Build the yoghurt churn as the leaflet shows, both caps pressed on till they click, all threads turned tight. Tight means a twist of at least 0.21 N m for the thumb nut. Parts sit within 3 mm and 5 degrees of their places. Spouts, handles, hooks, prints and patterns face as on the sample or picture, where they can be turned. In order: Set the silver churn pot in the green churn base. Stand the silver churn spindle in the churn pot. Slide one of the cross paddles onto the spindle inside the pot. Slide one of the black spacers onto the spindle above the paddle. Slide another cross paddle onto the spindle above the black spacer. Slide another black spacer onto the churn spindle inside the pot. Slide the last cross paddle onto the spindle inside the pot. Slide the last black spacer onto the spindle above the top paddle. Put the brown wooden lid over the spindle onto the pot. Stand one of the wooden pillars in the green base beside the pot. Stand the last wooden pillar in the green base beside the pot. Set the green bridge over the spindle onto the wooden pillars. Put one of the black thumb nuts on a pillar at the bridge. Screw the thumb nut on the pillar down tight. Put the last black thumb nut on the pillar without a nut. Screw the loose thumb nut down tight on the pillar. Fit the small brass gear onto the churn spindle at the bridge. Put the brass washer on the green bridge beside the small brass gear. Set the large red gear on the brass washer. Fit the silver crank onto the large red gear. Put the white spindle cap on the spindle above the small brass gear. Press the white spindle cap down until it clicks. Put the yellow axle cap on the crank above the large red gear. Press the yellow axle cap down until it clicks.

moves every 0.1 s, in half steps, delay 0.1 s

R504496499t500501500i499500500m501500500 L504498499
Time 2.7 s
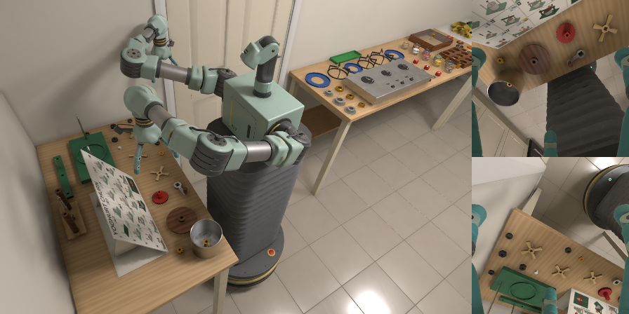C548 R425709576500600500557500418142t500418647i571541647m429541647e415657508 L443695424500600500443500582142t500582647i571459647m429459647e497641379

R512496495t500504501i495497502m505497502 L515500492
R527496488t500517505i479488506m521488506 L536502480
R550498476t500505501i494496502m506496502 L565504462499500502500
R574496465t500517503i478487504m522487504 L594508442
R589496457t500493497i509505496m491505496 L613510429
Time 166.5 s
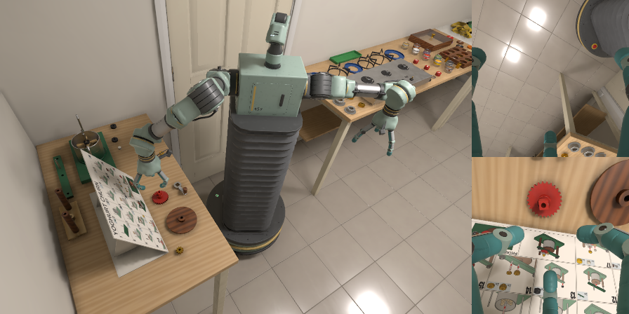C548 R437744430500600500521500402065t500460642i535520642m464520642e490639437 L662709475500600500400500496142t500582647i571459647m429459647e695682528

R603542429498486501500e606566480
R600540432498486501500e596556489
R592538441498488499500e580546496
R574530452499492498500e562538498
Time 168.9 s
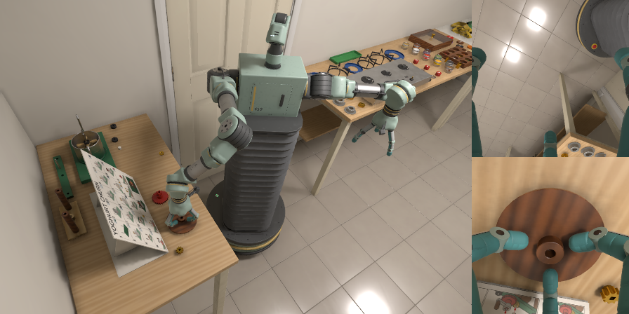C548 R465775410500600500532500405046t500466634i526515633m475515632e512668430 L662709475500600500400500496142t500582647i571459647m429459647e695682528

Rt500504499i496498500m504497500
Rt500504500i496498500m504497500
Ri496497500m504497500
Rt500504500i496497500m505498500
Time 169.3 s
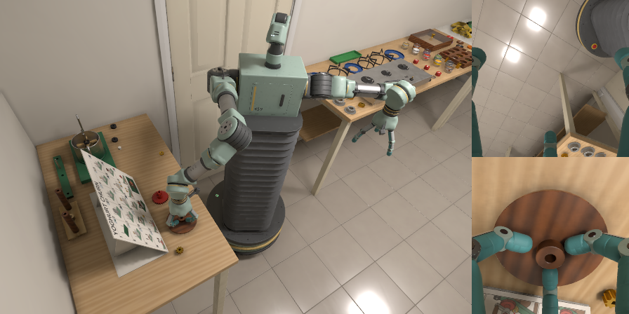C548 R465776410500600500532500405036t500471633i521513632m479511633e512669430 L662709475500600500400500496142t500582647i571459647m429459647e695682528

Rt500505500i496497500m505498500
Rt500505500i496498500m501500500
Rt500505500i500501500
Rt500505500
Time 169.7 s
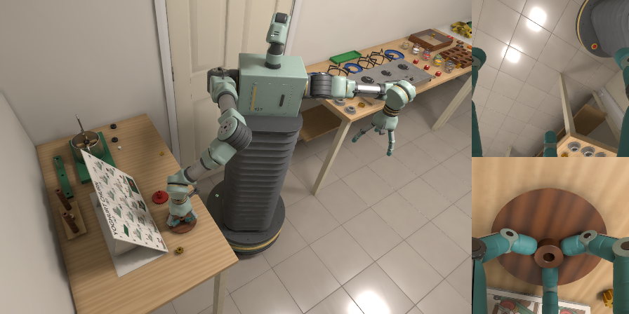C548 R465776410500600500532500405028t500476633i518510633m482510633e512669430 L662709475500600500400500496142t500582647i571459647m429459647e695682528

Rt500506496i490494493m511494493
Rt500513491i480488484m521488484
Rt500517487i473484476m527484476
R497488503i474486478m525486478
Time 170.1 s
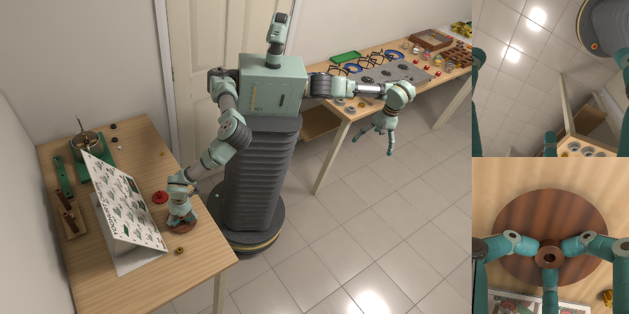C548 R465776410500600500532500405024t500478632i518510632m484509632e512669430 L662709475500600500400500496142t500582647i571459647m429459647e695682528

R495468503
R487446507
R473428515
R451418527499502498500e473436507
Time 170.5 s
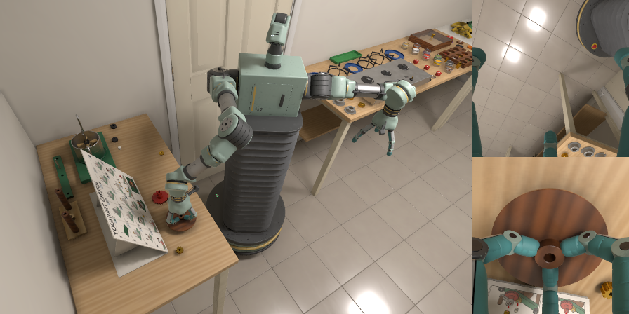C548 R464772410500600500532500405024t500479632i518510632m484509632e512667430 L662709475500600500400500496142t500582647i571459647m429459647e695682528

R430416539e450430507
R413416548499504498500e434430509
R406418552500504500500e428436511
R402418553e427438515
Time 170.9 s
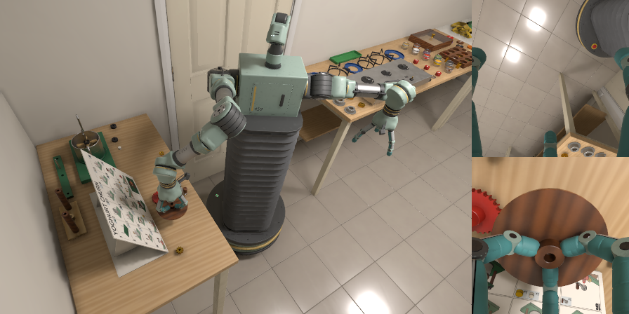C548 R453758416500600500531499405024t500479632i518510632m484509632e506655431 L662709475500600500400500496142t500582647i571459647m429459647e695682528

R404418552500504500500e428440519
R403418555500504500500e427442521
R403418555500504500500e426446526
R402418553500504500500e427448528
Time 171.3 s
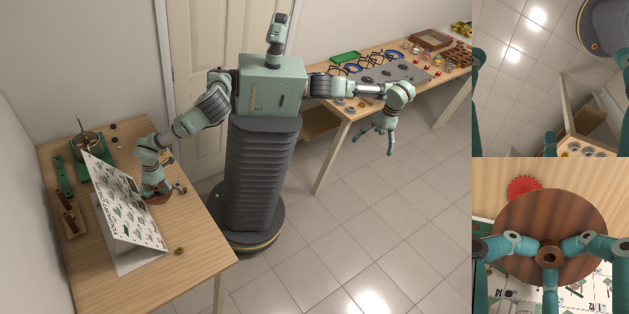C548 R438745424500600499529499404024t500479632i518510632m484509632e494645434 L662709475500600500400500496142t500582647i571459647m429459647e695683528

R402418553e428452531
R402420553500504500500e428456533
R403418555e429458537
R403420555500504500500t500517487m525487479e430462539
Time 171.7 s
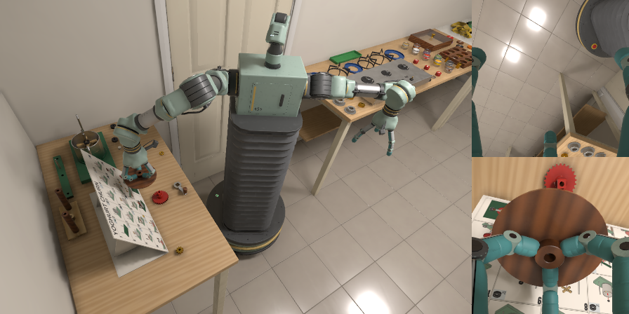C548 R422732433500600499527499404024t500479632i518510632m484509632e481636439 L661709475500600500400500496142t500582647i571459647m429459647e695682528

R403418555e430466541
R402418553501504502500e431468543
R402418553e432470547
R404418552500504500500
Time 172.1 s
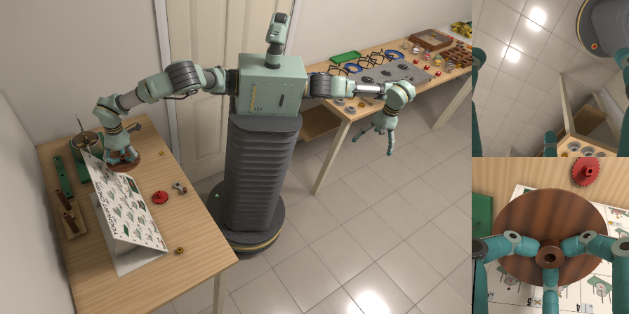C548 R406719441500600499525499403024t500479632i518510632m484509632e470629446 L661709475500600500400500496142t500582647i571459647m429459647e695682528

R405420554500504500500
R405428554
R405442554500504500500
R401462555
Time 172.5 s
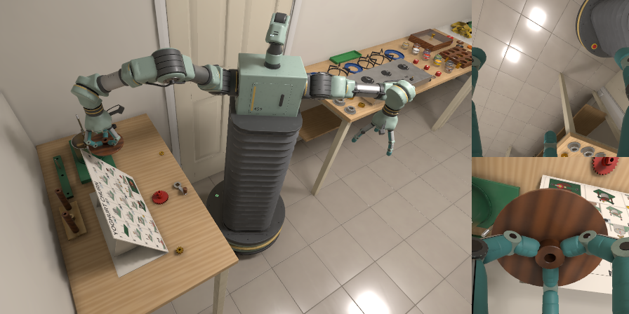C548 R391707449500600499523499403024t500479632i518510632m484509632e458625455 L661709475500600500400500496142t500582647i571459647m429459647e695682528

R395480557500504500500e408522553
R393496559e405534554
R395510558501504502500e405544554
R403528555e411554548
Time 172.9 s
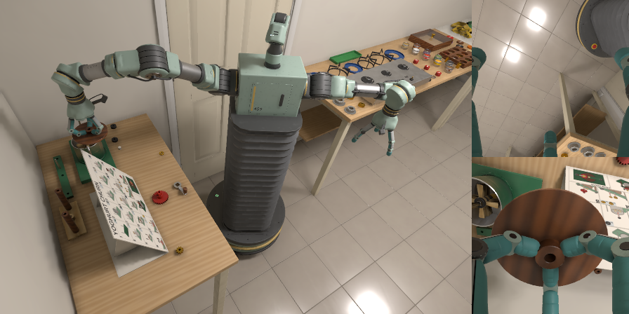C548 R374704458501600500521500402024t500479632i518510632m484509632e443628464 L661709475500600500400500496142t500582647i571459647m429459647e695682528

R412550550501504502500
R421566546
R426576542498504501500
R435570538
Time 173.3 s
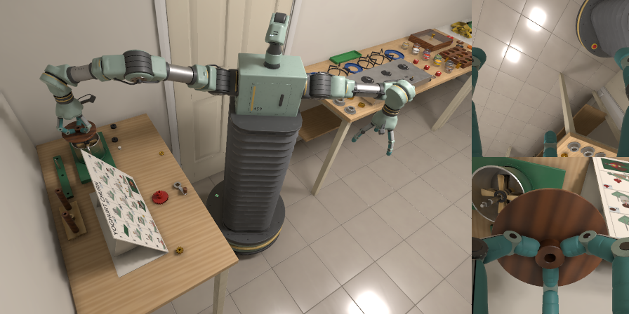C548 R359712466500600500519500402024t500479632i518510632m484509632e429638471 L661709475500600500400500496142t500582647i571459647m429459647e695682527

R446560531
R464540522
R481520513
hold
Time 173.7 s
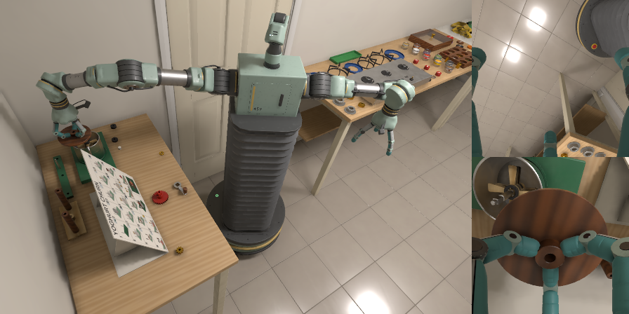C548 R350722471501600500518500402024t500479632i518510632m484509632e419650477 L661709475500600500400500496142t500582647i571459647m429459647e695682527

hold
hold
hold
hold
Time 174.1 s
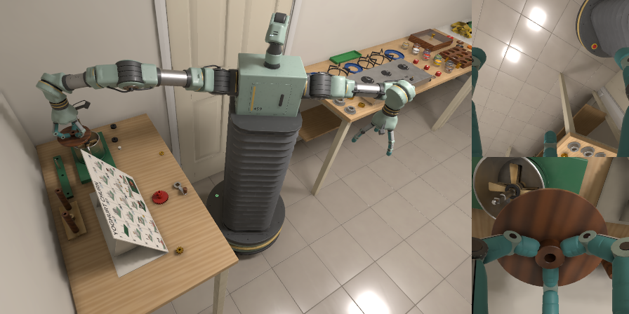C548 R350723471500600499518499402024t500479632i518510632m484509632e418651478 L661709475500600500400500496142t500582647i571459647m429459647e695682527

Rm525488479
R503496503
R505496503
hold
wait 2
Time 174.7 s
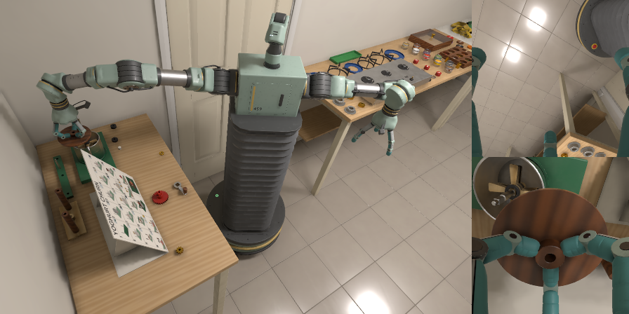C548 R350723471500600499518499402024t500479632i518510632m484510632e419651478 L661709475500600500400500496142t500582647i571459647m429459647e695682527

R499500521
R495504543
R492508564i473487477
R489510575
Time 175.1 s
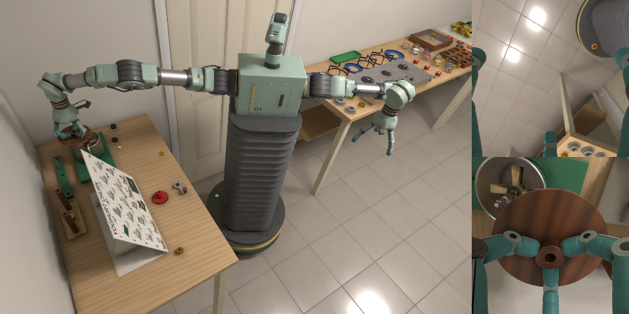C548 R350723473500600499518499402024t500479632i518510632m484510632e418650478 L661709475500600500400500496142t500582647i571459647m429459647e695682527

R490512579
R489512577502500501500e481498536
R492510562
R495506543
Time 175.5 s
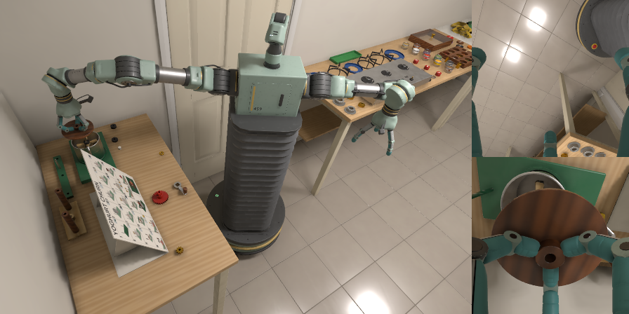C548 R348726485500600499518499402024t500479632i518510632m484510632e416650484 L661709475500600500400500496142t500582647i571459647m429459647e695682527

R498504523
R501506512
R502514506
R503522503
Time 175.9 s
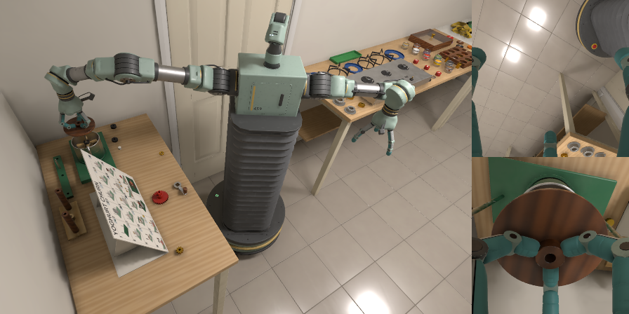C548 R347727490500600500518500402024t500479632i518510632m484510632e415650487 L661709475500600500400500496142t500582647i571459647m429459647e695682527

R502536501
R502548501
R501556502
R501558502
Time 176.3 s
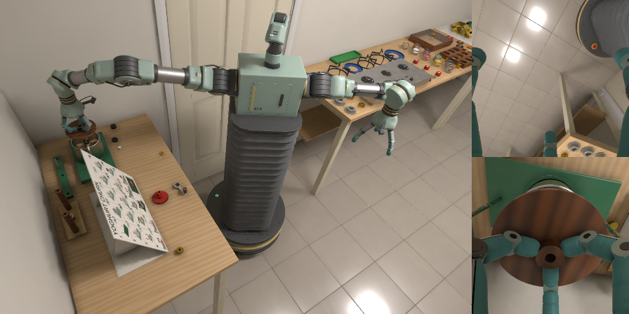C548 R347733491500600500518501402024t500479632i518510632m484510632e414653486 L661709475500600500400500496142t500582647i571459647m429459647e695682527

R501552502
R501542502
R502524501
R503510503
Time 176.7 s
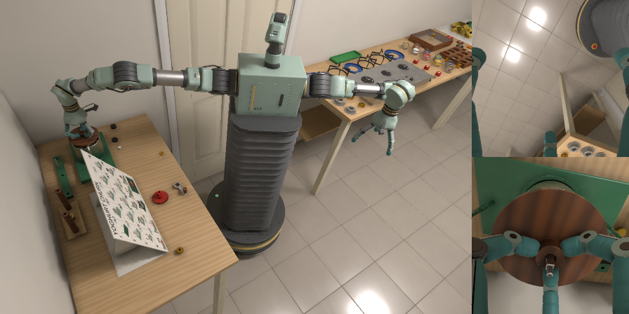C548 R347742491500600501518501402024t500479632i518510632m484510632e412658486 L661709475500600500400500496142t500582647i571459647m429459647e695682527

hold
hold
Rt500516488i473487476m526488479
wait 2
R502498501
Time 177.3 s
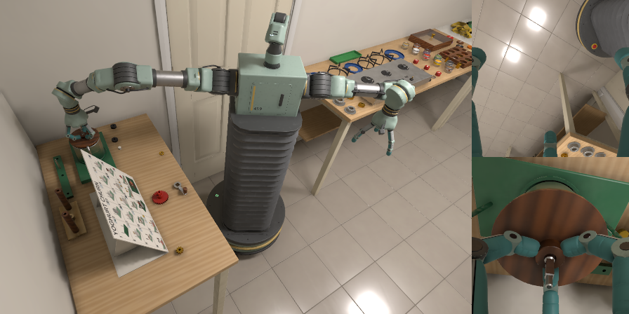C548 R347744491500600500518500402024t500479632i518510632m484510632e412659487 L661709475500600500400500496142t500582647i571459647m429459647e695682527

R502500501
R502506501
R501508502
R501510502
R501510502
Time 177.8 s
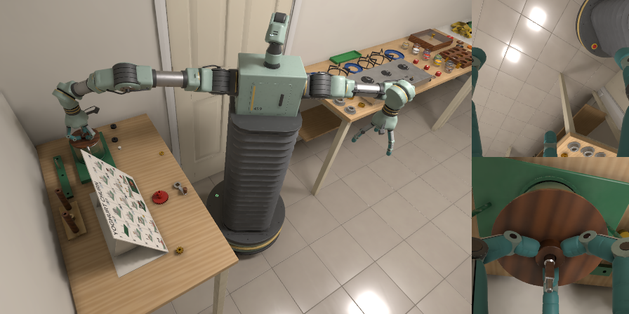C548 R347745491500600500518500402024t500479632i518510632m484510632e412659486 L661709475500600500400500496142t500582647i571459647m429459647e695682527

R502508501498500499500
hold
hold
hold
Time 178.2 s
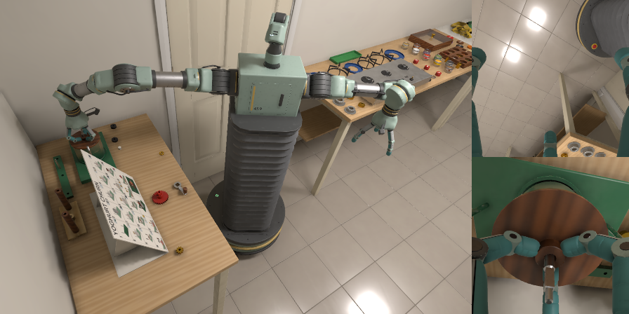C548 R347747490500600500518500402024t500479632i518510632m484510632e411661487 L661709475500600500400500496142t500582647i571459647m429459647e695682527

hold
Rt500510494i481491487m517493489
Rt500502499i496498499m504498499
Rt500499500i501500500m499500500
Rt500497500i502501500m498501500
Rt500496500i503502500m497502500
Rt500494500i505503500m494504500
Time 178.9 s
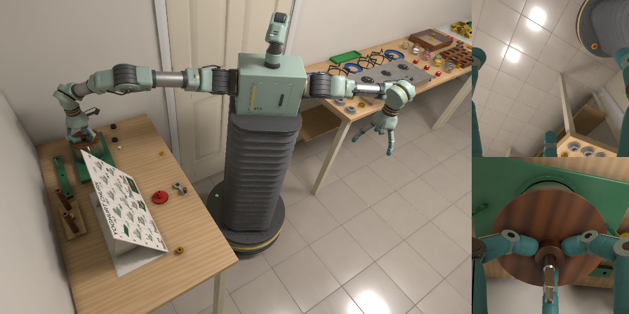C548 R347747490500600499518499402028t500477632i519511633m482510633e411661487 L661709475500600500400500496142t500582647i571459647m429459647e695682527

Rt500489503i512507505m485508504
Rt500488508i516509510m481511510
Rt500489509i517510511m480511511
Rt500492507i516510510m482510510
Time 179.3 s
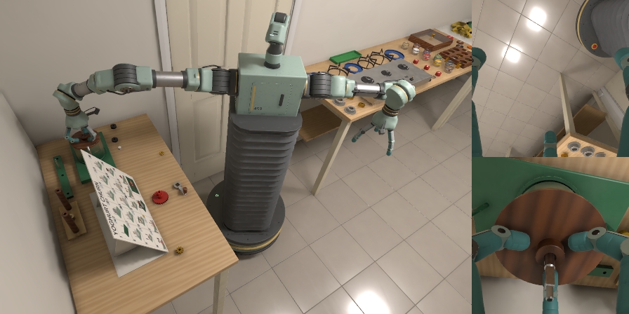C548 R347746491500600499519500402049t500466636i527516637m472516637e411661487 L661709475500600500400500496142t500582647i571459647m429459647e695682527

Rt500492504i515509508m484509507
Rt500497499i514508505
Rt500500497i513507504
Rt500503497
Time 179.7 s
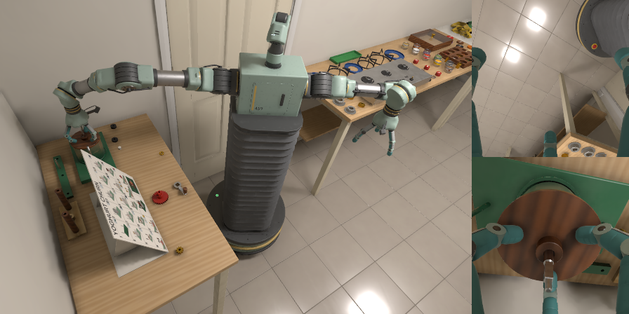C548 R347744491500600499519499402066t500459641i534520643m463521643e412660487 L662709475499600500400499496142t500582647i571459647m429459647e695682527

R497520503502502499500t500502501i511506503
Rt500499503m493504502
Ri508505503m495503502
Ri507505502m496502501
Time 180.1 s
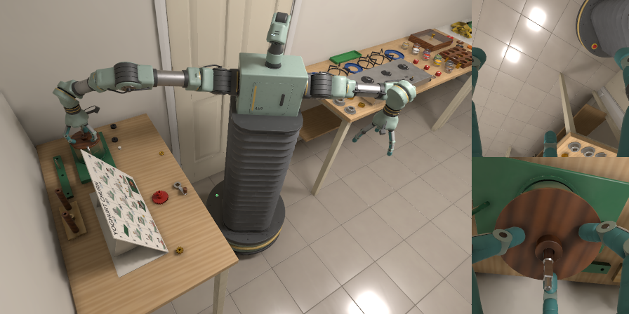C548 R347744490500600499518499402071t500460642i538521643m460523644e412660487 L662709475499600500400499496142t500582647i571459647m429459647e695682527

R497514505i506505502m498502501
R497496505i505504502m499501501
R499468504i504504501
R499432502i503503501m501499500
R500398500i497499499m504497499e517444495
